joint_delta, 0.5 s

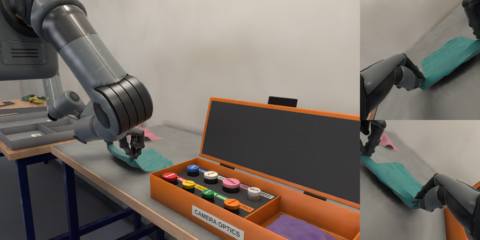R joints 10 50 -78 122 -31 -69 92, 373 -80 70, 19 1 -98, 98 7 19, 0, tips 16 39 124, 24 50 125, 6 45 124, -14 42 56. L joints 59 61 -123 124 -25 -66 126, 395 119 71, 20 -4 -98, -96 17 -20, 0, tips 16 -40 124, 24 -48 124, 6 -52 126, -14 -43 56. Torso joints 821. Camera -159 -885 397, 67 71 -21, 73 -68 0

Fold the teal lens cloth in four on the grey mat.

R523478539495576459484500t502519492i499490496m500494496r500500500 L567493518471575584467500t503479492i499507497m500513493r500501500
